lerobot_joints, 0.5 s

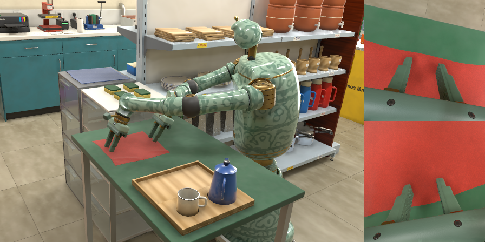R joints 81 -5 -78 78 70 -93 79, 567 143 826, 44 25 -86, 48 -88 -1, 40. L joints 98 19 -95 47 -137 83 43, 749 259 823, 36 24 -90, 55 -84 0, 40. Torso joints 213. Base. Camera 488 1672 1544, -3 -92 -38, -100 1 6
{"right_j1.pos": 81.3, "right_j2.pos": -5.1, "right_j3.pos": -77.8, "right_j4.pos": 77.9, "right_j5.pos": 69.8, "right_j6.pos": -93.5, "right_j7.pos": 78.7, "right_grip.pos": 36, "left_j1.pos": 97.8, "left_j2.pos": 19.1, "left_j3.pos": -94.6, "left_j4.pos": 46.7, "left_j5.pos": -137.3, "left_j6.pos": 83.1, "left_j7.pos": 43.1, "left_grip.pos": 37, "t1.pos": 213.4, "forward.pos": 0.0, "left.pos": 0.0, "turn_left.pos": 0.0}

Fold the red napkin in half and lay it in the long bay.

{"right_j1.pos": 81.0, "right_j2.pos": -5.1, "right_j3.pos": -77.9, "right_j4.pos": 77.4, "right_j5.pos": 69.3, "right_j6.pos": -92.8, "right_j7.pos": 78.2, "right_grip.pos": 36, "left_j1.pos": 97.3, "left_j2.pos": 18.3, "left_j3.pos": -94.3, "left_j4.pos": 44.8, "left_j5.pos": -137.0, "left_j6.pos": 82.2, "left_j7.pos": 42.4, "left_grip.pos": 37, "t1.pos": 213.3, "forward.pos": 0.0, "left.pos": 0.1, "turn_left.pos": 0.0}
